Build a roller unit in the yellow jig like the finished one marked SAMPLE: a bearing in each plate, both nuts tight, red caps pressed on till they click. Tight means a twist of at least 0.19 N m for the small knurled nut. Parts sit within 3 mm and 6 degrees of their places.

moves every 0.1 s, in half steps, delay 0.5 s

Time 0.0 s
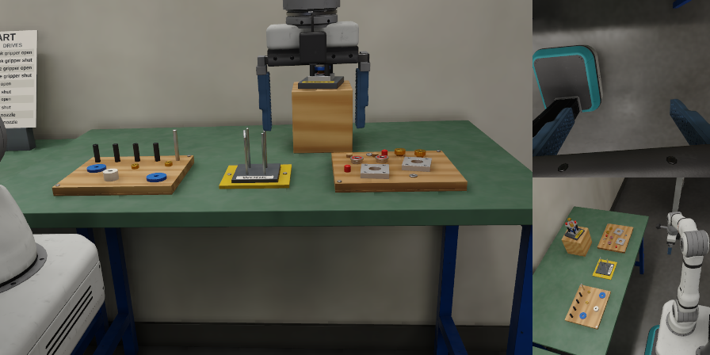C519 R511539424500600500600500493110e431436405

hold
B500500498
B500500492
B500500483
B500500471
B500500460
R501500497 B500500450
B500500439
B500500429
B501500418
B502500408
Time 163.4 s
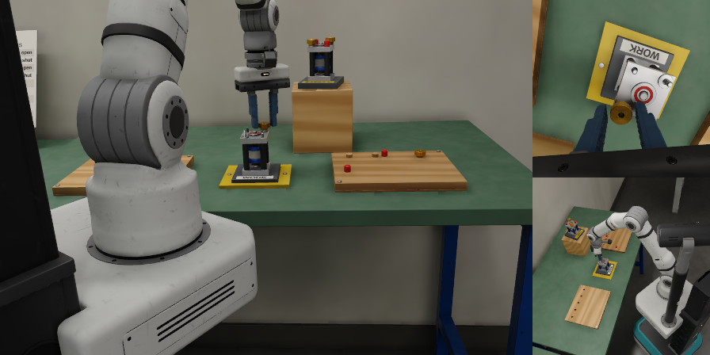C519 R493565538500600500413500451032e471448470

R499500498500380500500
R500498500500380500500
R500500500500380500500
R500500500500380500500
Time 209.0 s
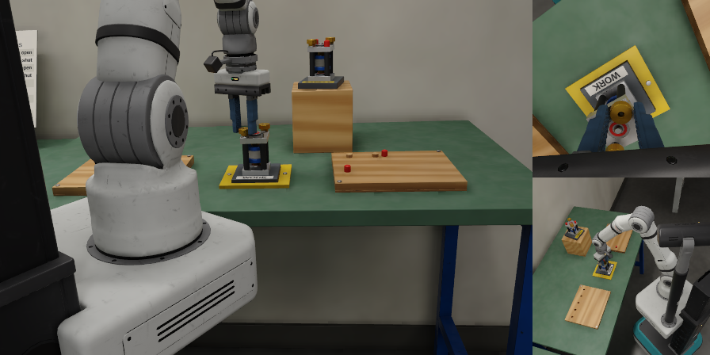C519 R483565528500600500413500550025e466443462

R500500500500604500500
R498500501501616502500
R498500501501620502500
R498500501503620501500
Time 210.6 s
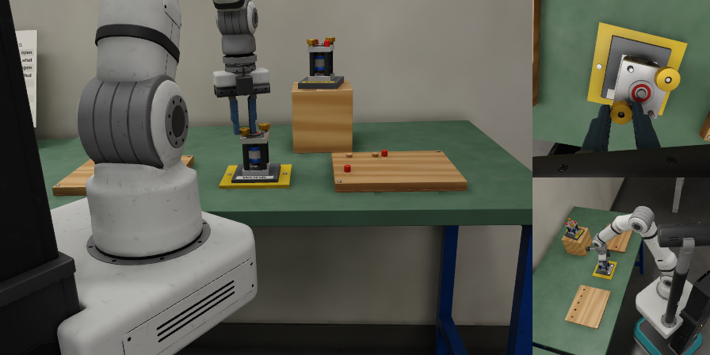C519 R483565527500600500600500499024e466443462

R501500502502620499500
R501500502502620499500
R501500502502620499500
R501500502502620499500
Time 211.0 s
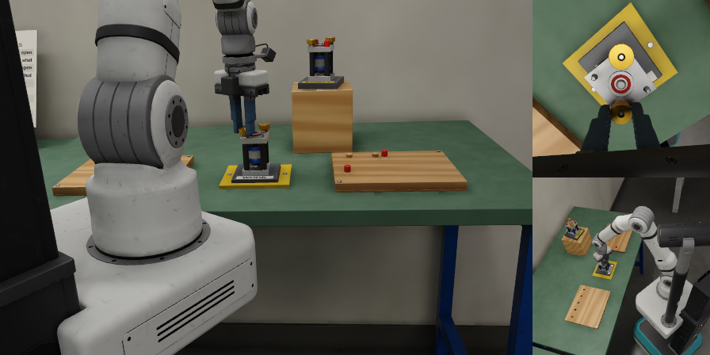C519 R483565527500600500563499422024e466443462

R500500500502620499500
R500500500502618499500
R500500500502618499500
R500500500502602499500
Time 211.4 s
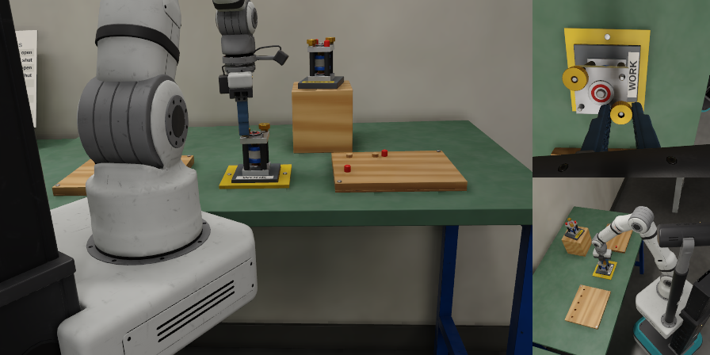C519 R483565528500600499491499400024e466443462

R500500500502580499500
R500500500502546499500
R500500500502518499500
hold
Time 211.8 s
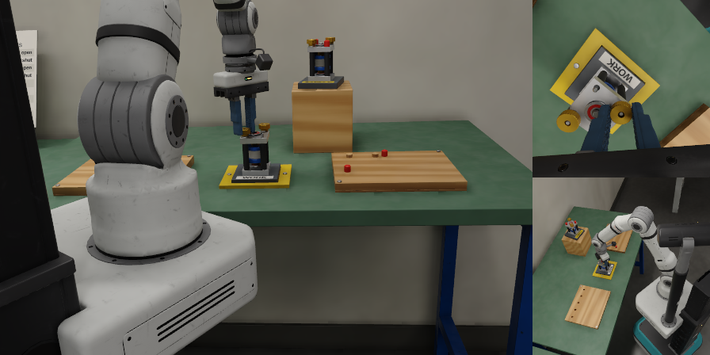C519 R483565528500600499412499453024e466443462

hold
R500500500500500500514
R500500500500500500508
hold
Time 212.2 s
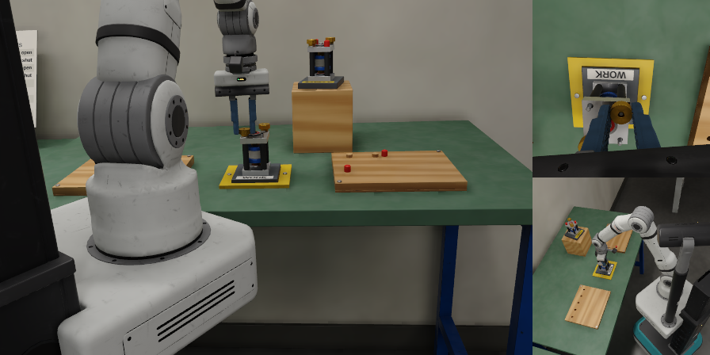C519 R483565528500600500400500499024e466443462

hold
R500500500500490500500
R500500500499464498500
R500500500499436498500
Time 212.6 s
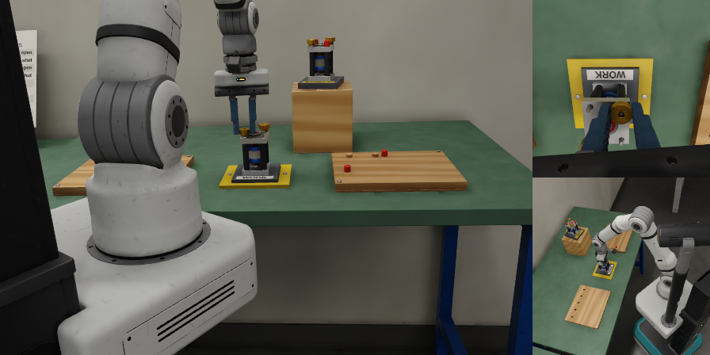C519 R483565528500600500400500501031e466443462

R499498498500408500500
R499498498500388500500
R500500500500382500500
R501500502500380500500
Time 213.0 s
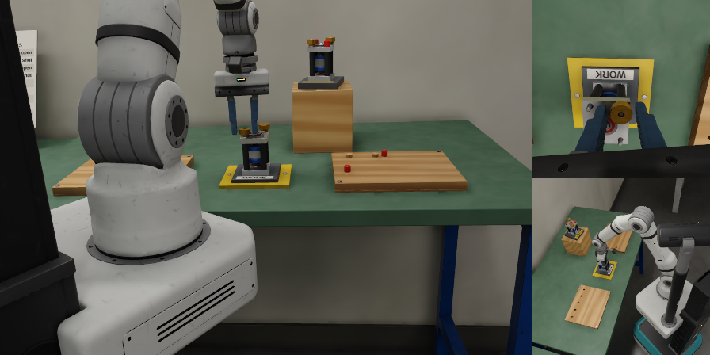C519 R483566528500600500400500495032e466443462

R503500501500380500500
R502500499499380498500
R499500498499382498500
R498498501498382501500
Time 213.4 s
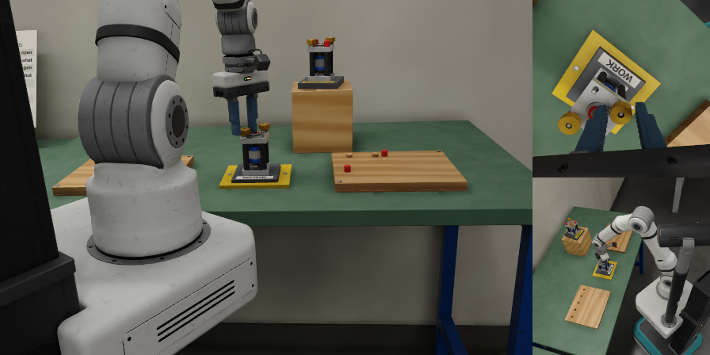C519 R483565528500600500435500424032e466443462

R500498500498380501500
R500500500500380500500
R500500500500380500500
R500500500499380498500
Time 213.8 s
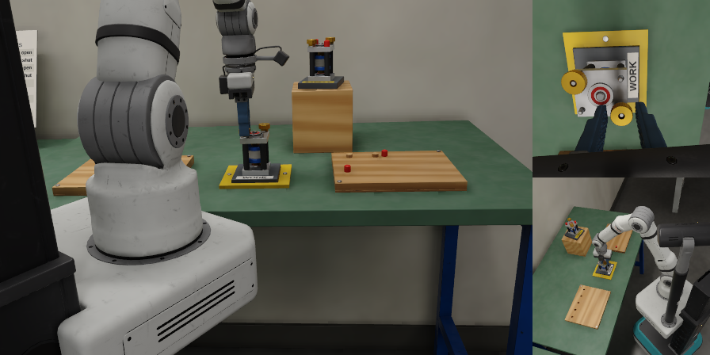C519 R483566528501600500518500402032e466443462

R500500500499382498500
R500500500500382500500
R500500500500380500500
R500500500500380500500
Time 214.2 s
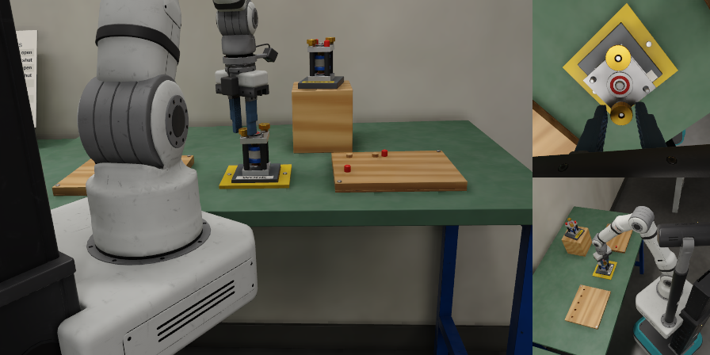C519 R483566528500600501582500442032e466443462

R500500500499380498500
R500498500499380498500
R500498500500380500500
R500500500500382500500
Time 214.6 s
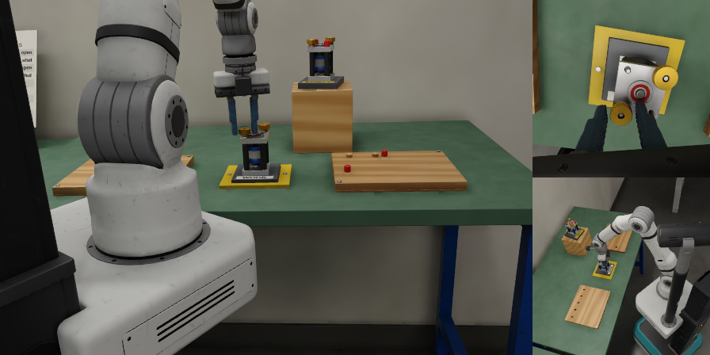C519 R483566528500600501597500526032e466443462

R499500498500382500500
R499500498499380498500
R500500500499380498500
R500500500500390500500
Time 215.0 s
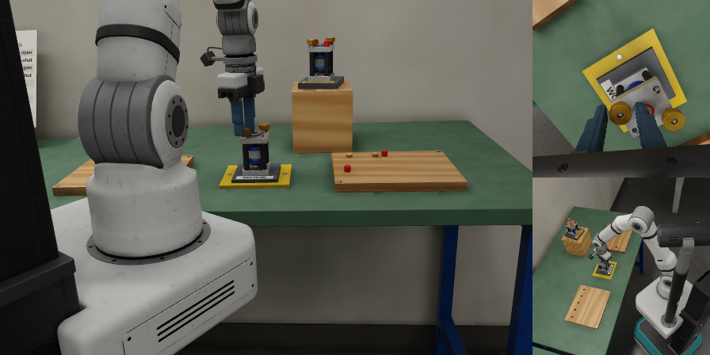C519 R483565528500600501530499595032e466443462

R500500500498410501500
R500498500500436500468
R500500500500468500500
hold
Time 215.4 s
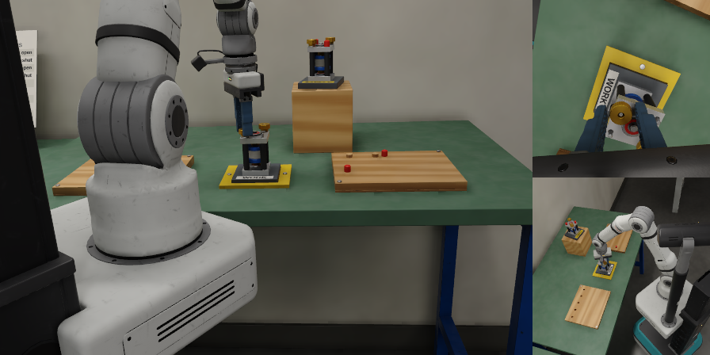C519 R483566528500600500446500584032e466443462

hold
hold
hold
R500500500500510500500
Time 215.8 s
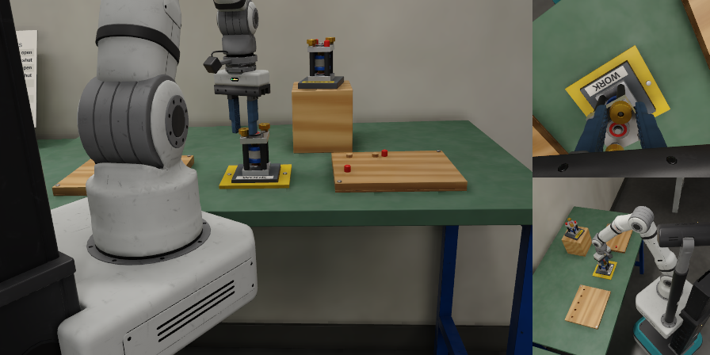C519 R483565528500600500413500550029e466443462

R500500500500534500500
R500500500500564500500
R500500500500594500500
R500500500500612500500
R498500501501618502500
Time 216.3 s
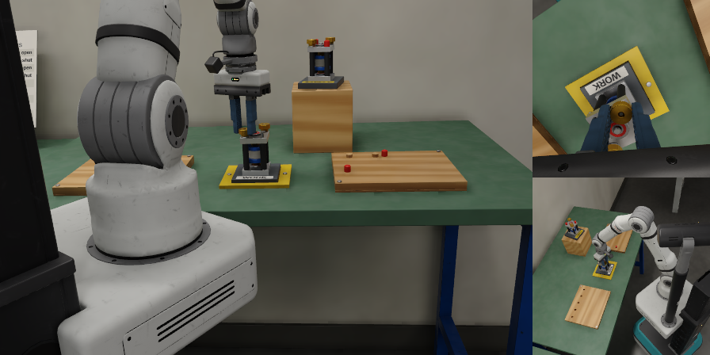C519 R483565528500600500413500550024e466443462

R498500501503618501500
R498500501502620499500
R498500501502620499500
R498500501503620501500
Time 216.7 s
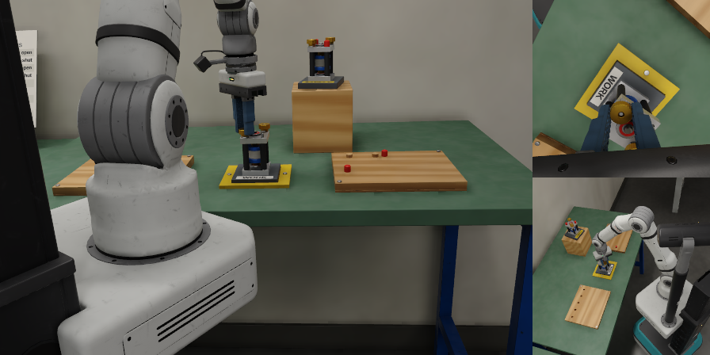C519 R483565528500600500451500587024e466443462

R499500503503620501500
R499500503503620501500
R499500503502618499500
R499500503502618499500
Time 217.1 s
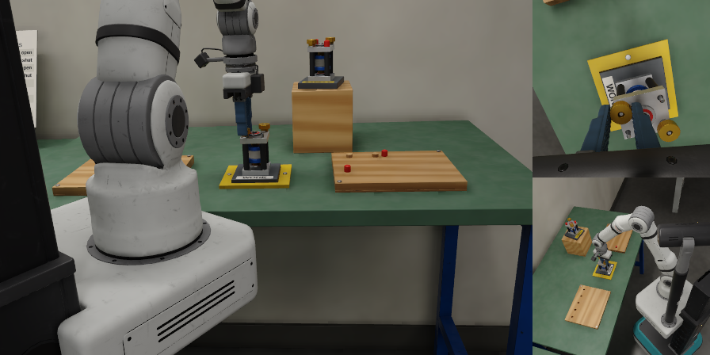C519 R483566527500600500536500593024e466443462

R499500503502620499500
R501500502502620499500
R501500502502620499500
R501500502502620499500
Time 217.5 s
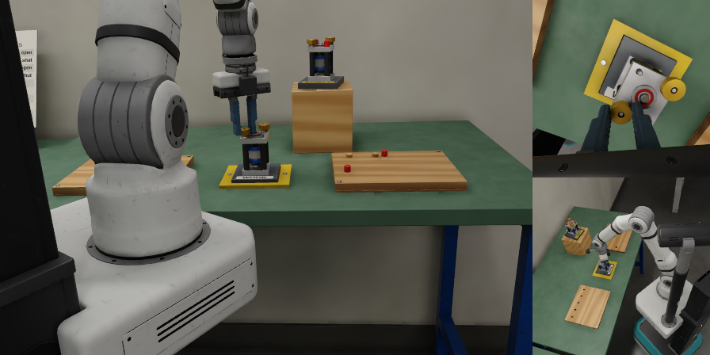C519 R483566527500600500598500521024e466443462

R501500502502620499500
R501500502502618499500
R501500502502618499500
R501500502502620499500
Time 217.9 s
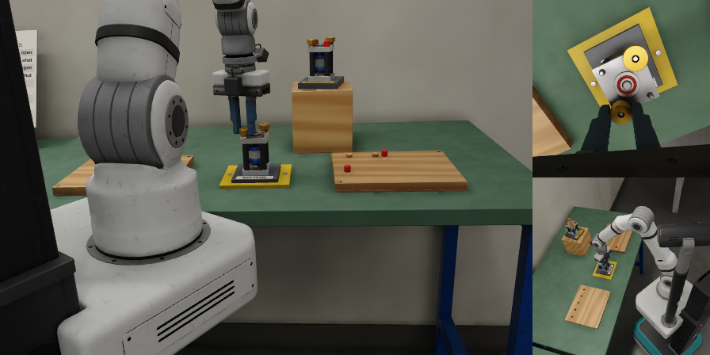C519 R483566527500600500578500438024e466443462

R503500501502620499500
R503500501502620499500
R502500499502620499500
R502500499502620499500
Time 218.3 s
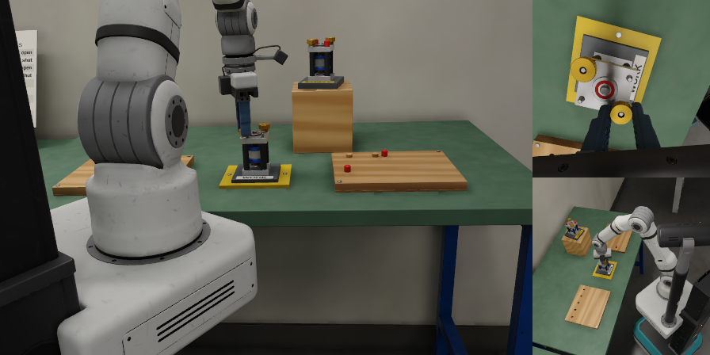C519 R483566528500600499502499400024e466443462

R500500500502610499500
R500500500502590499500
R500500500502564499500
R500500500502532499500
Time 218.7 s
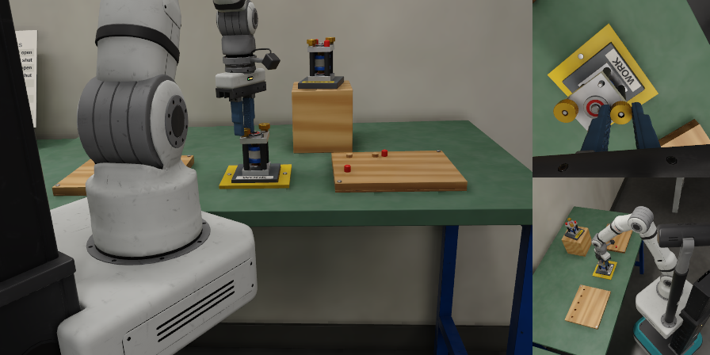C519 R483566528500600499431499427024e466443463

R500500500500510500500
hold
hold
R500500500500500500514
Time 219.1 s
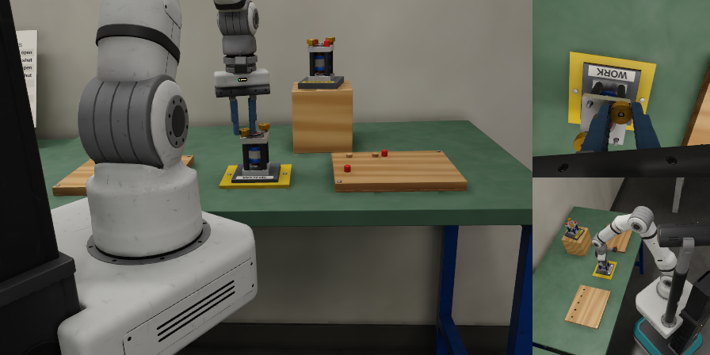C519 R483566528500600500400500497024e466443462

R500500500500500500508
hold
hold
R500500500499490498500
R500500500499464498500
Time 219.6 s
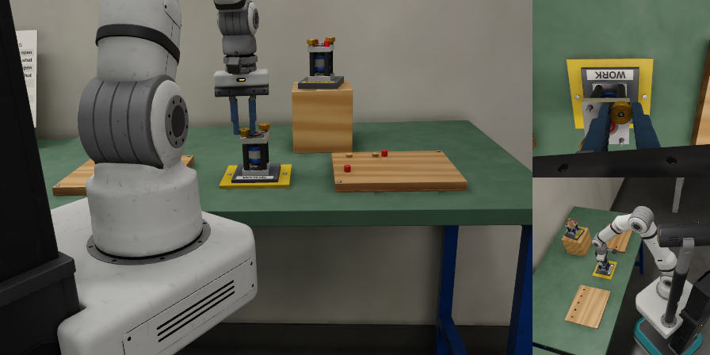C519 R483566528500600500400500501024e466443462

R500500500500434500500
R499500498500406500500
R499500498500390500500
R500500500500382500500
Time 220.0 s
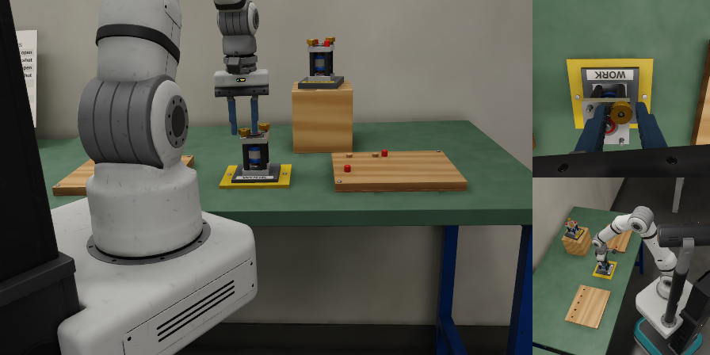C519 R483566528499600500400499501032e466443462

R501500502500380500500
R502500499500380500500
R500500500499382498500
R500498500499382498500
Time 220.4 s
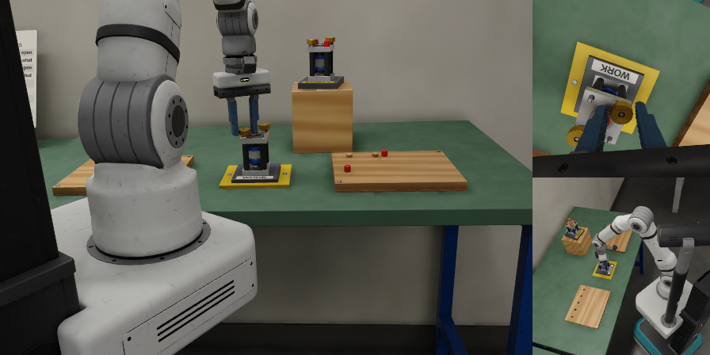C519 R483566528500600500414500448032e466443462

R500498500498380501500
R500500500498380501500
R500500500500380500500
R500500500500380500500
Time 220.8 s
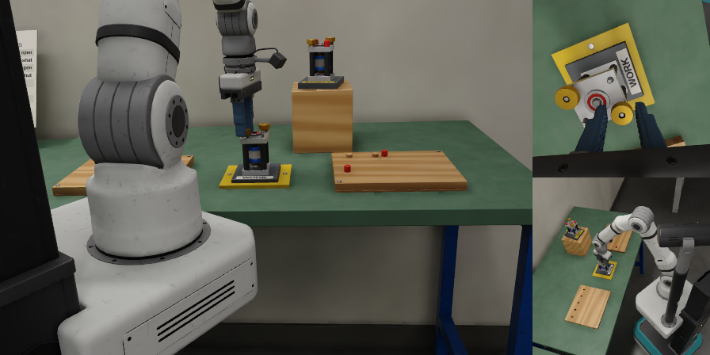C519 R483566528500600500475500403032e466443462

R500500500499382498500
R500500500499382498500
R500500500500380500500
R500498500500380500500
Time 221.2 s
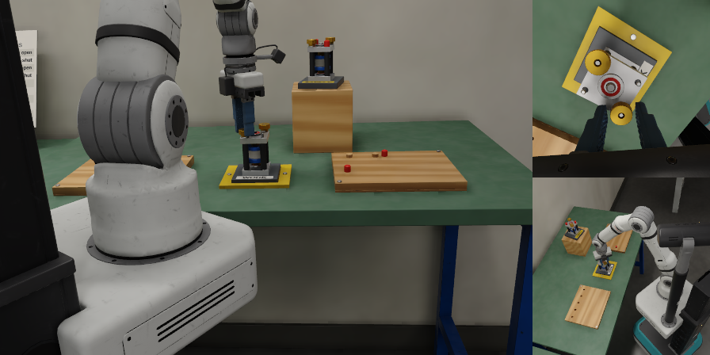C519 R483566528500600500558500419032e466443462

R500498500500380500500
R500500500499380498500
R500500500499382498500
R500500500500382500500
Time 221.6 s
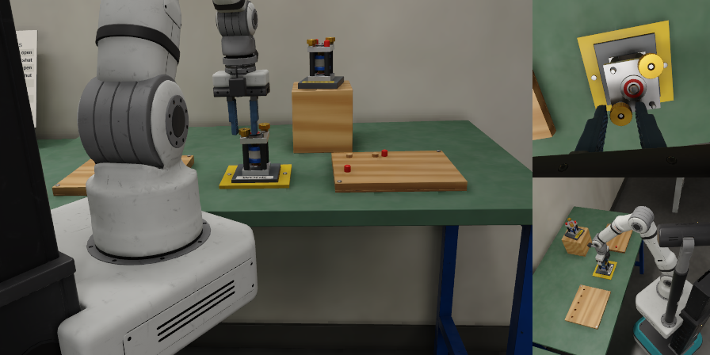C519 R483566528500600501600499504032e466443462

R499500498500380500500
R499500498500380500500
R500500500499380498500
R500500500499380498500
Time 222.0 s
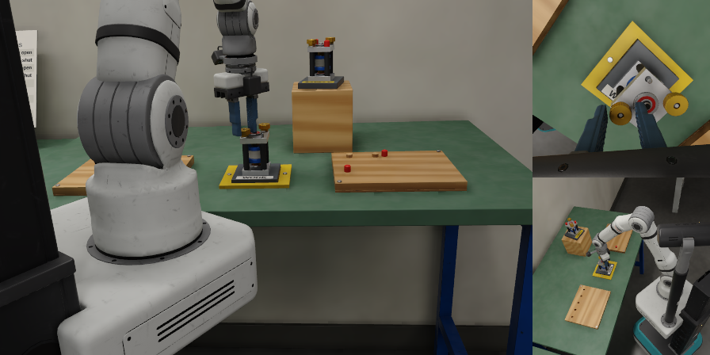C519 R483566528500600501568499573032e466443462

R500500500500390500500
R500498500500410500500
R500498500500436500468
R500500500500468500500
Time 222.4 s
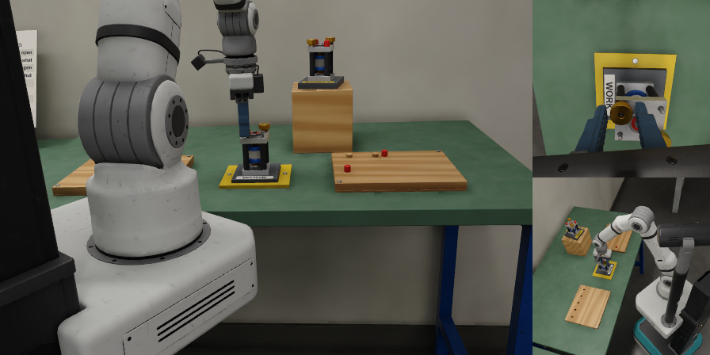C519 R483566528499600500476499597032e466443462

hold
hold
R500500500500510500500
R500500500500534500500
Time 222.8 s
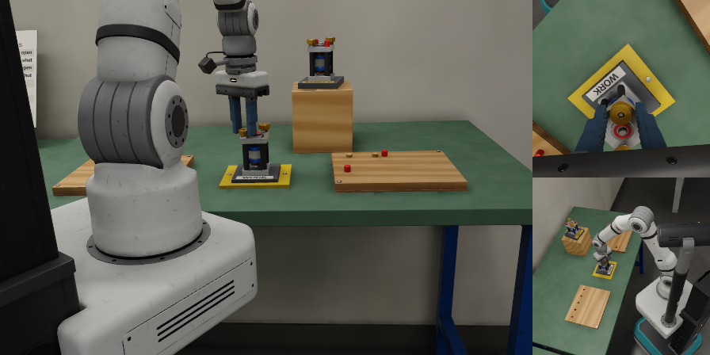C519 R483566528500600500421500561032e466443462

R500500500500562500500
R500500500500588500500
R500500500501604502500
R500500500501612502500
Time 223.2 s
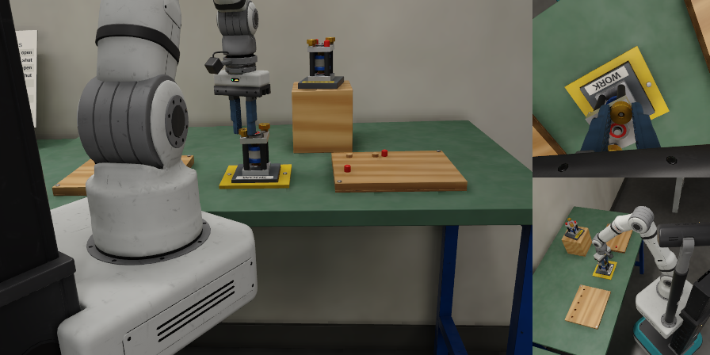C519 R483566528500600500413500549024e466443462

R498500501501612502500
R498500501500612500500
R498500501502614499500
R498500501502614499500
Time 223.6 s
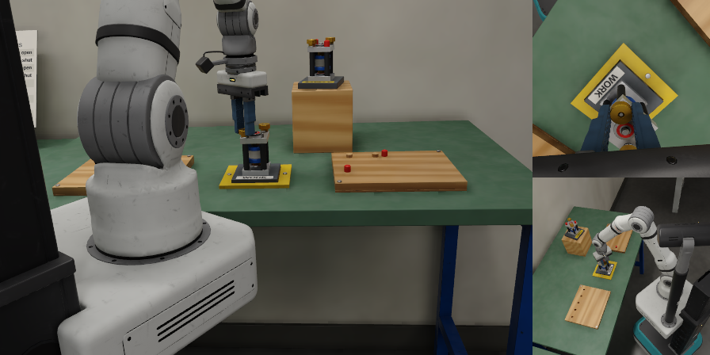C519 R483566528500600500440500580024e466443462

R498500501503612501500
R499500503503612501500
R499500503503614501500
R499500503502614499500
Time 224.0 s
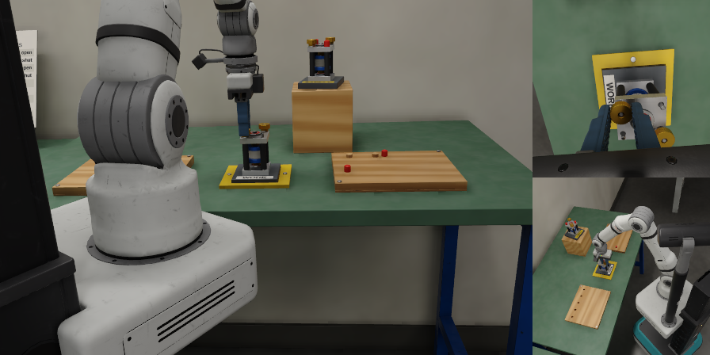C519 R483566528500600500518500598024e466443462

R501500502502612499500
R501500502502612499500
R501500502502614499500
R501500502502614499500
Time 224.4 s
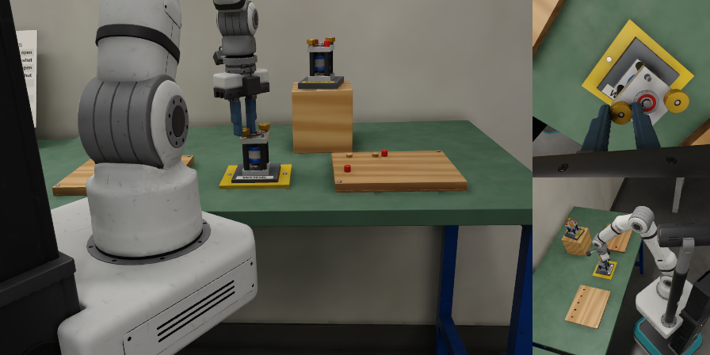C519 R483566527500600500585500553024e466443462

R501500502502612499500
R501500502502612499500
R501500502502610499500
R501500502502600499500
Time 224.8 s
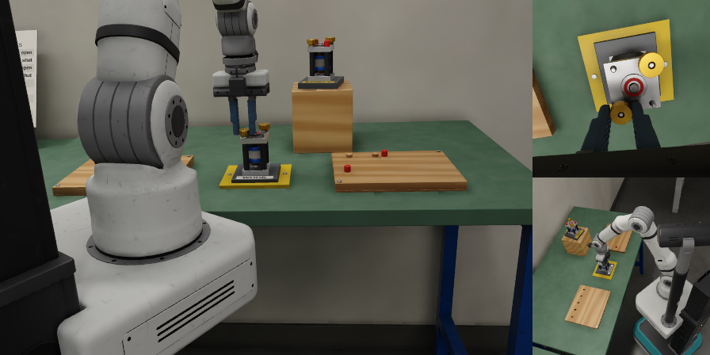C519 R483566527500600500596500472024e466443462

R500500500501588502500
R500500500501572502500
R500500500500558500500
R500500500500544500500
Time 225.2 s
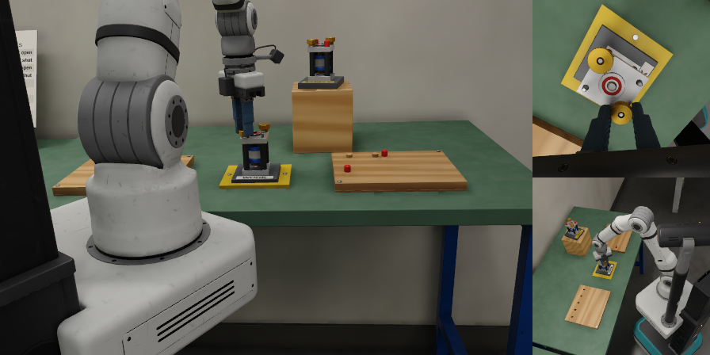C519 R483566528501600500535499406024e466443462

R498500501500530500500
hold
hold
R500500500500524500500
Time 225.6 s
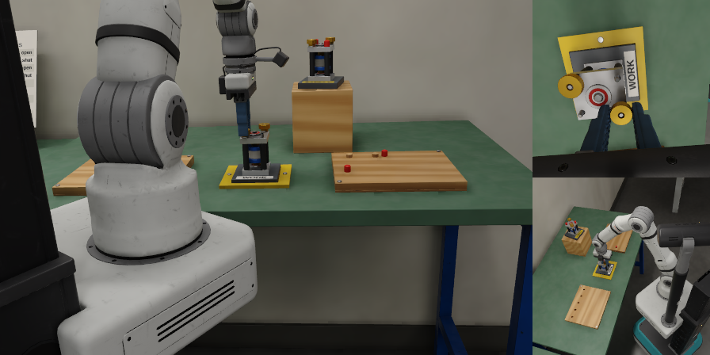C519 R483566528500600500482500402024e466443462

R500500500502548499500
R500500500502558499500
R500500500500556500500
R500500500500544500500
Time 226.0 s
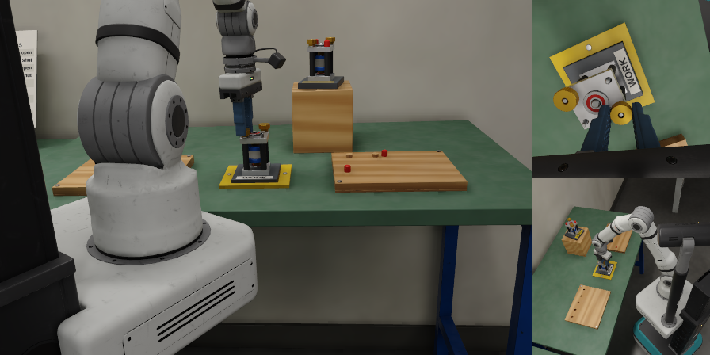C519 R483566528500600499461500408024e466443463

R500500500500532500500
R500500500500520500500
R500500500500514500500
hold
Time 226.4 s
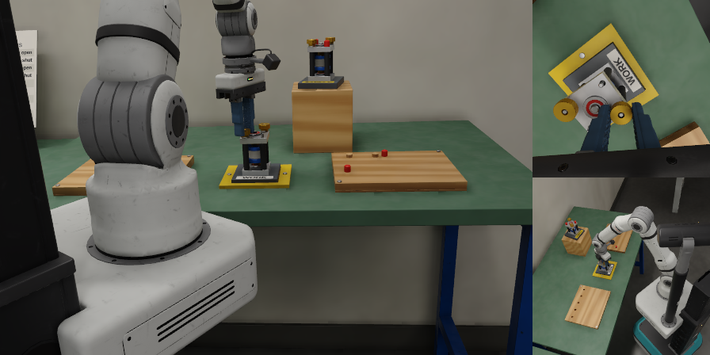C519 R483566528501600500434500425024e466443462

hold
R500500500500502500515
R500500500500502500510
hold
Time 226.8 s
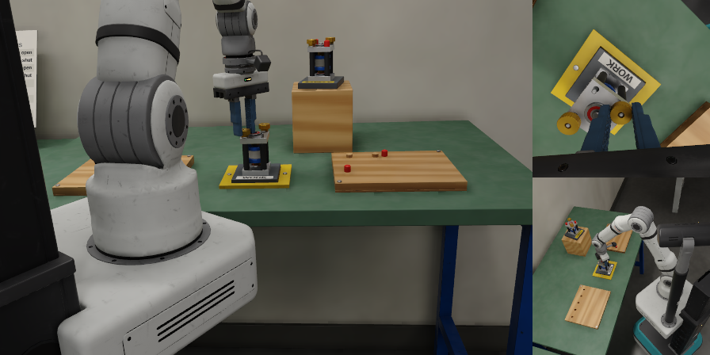C519 R483566528500600499421500439023e466443463

hold
hold
hold
R502486499
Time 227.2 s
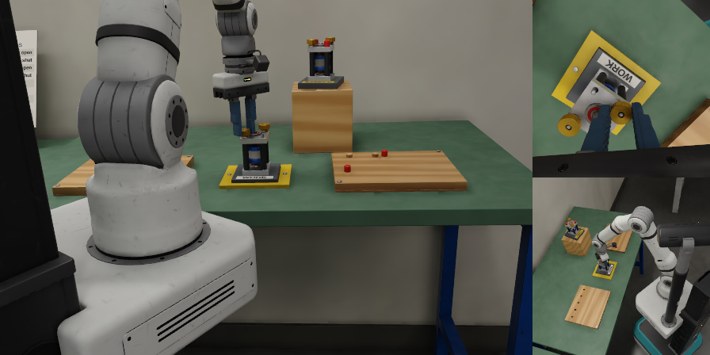C519 R483566528500600499419500441023e466443463

R504472500500496500500
R515460498500480500500
R529456497500462500493
R544472496500442500500
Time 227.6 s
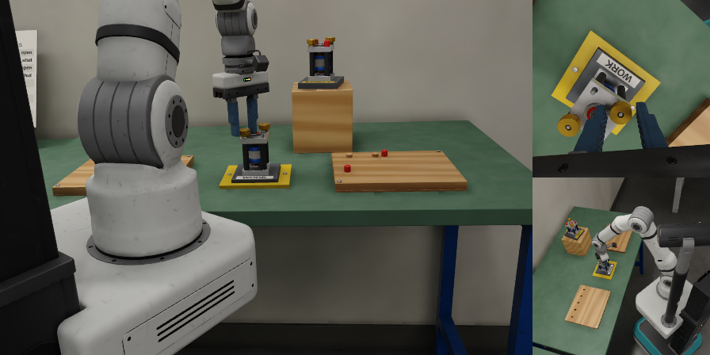C519 R483566528500600499419500442033e466443463

R553494495500428500500
R557510495500422500500
R558516497500422500500
R557518495499422498500
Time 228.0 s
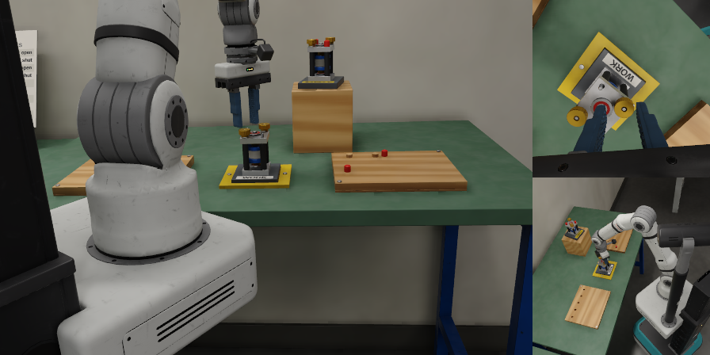C519 R485560527500600499425500434033e465442460

R557522495499420498500
R557524495500420500500
R557526495500422500500
R557526495500422500500
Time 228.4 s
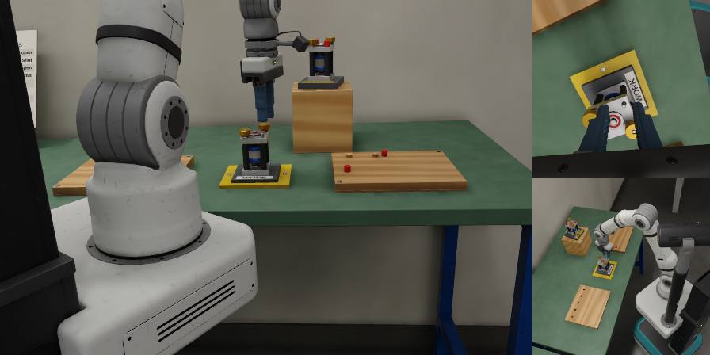C519 R498559526500600500475500403026e471442459

R555528496499420498500
R557528495499420498500
R556530493500420500500
R557530495500422500500
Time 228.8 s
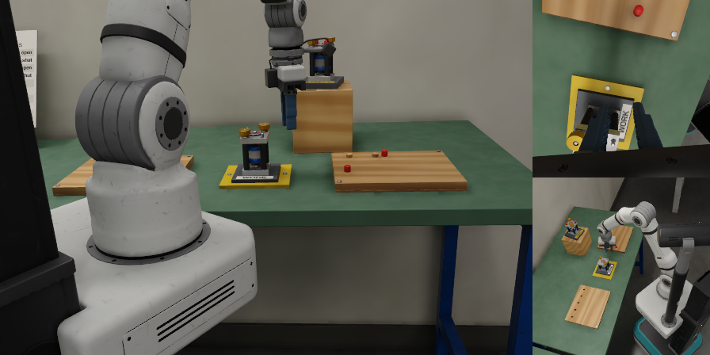C519 R510564525500600500533500405026e477445462

R557530495500422500500
R554530494500422500500
R550530494502428499500
R539522496501446497500
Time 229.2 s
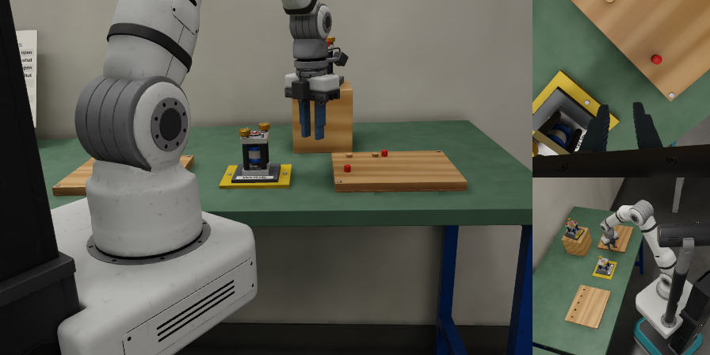C519 R522570524500600500580500440026e485450466

R526514497499464498500
R512506500500482500500
R504502500500494500500
hold
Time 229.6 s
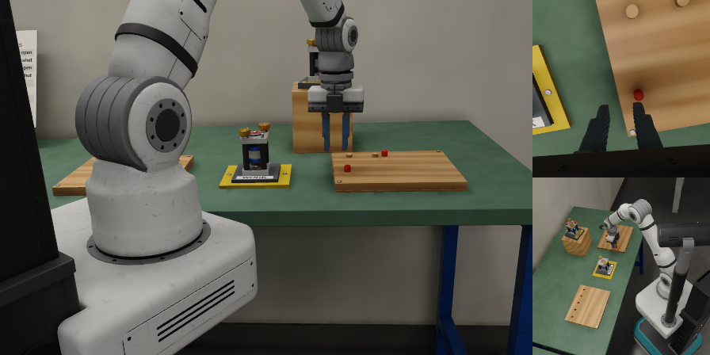C519 R532576523499600501599501485026e491454468

hold
R497516499
R498532497
R499536498
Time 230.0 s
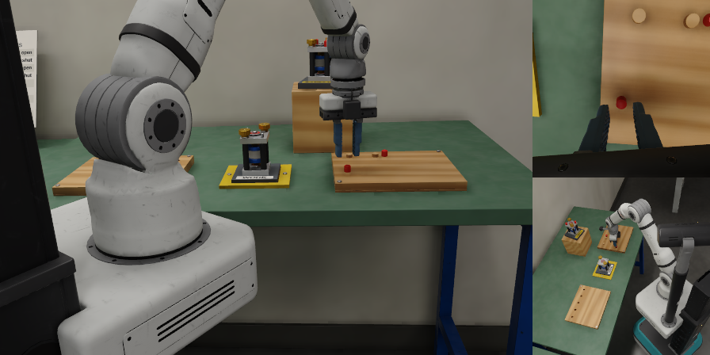C519 R537579523499600501600501508026e495457469

R500528500
R500516500
hold
hold
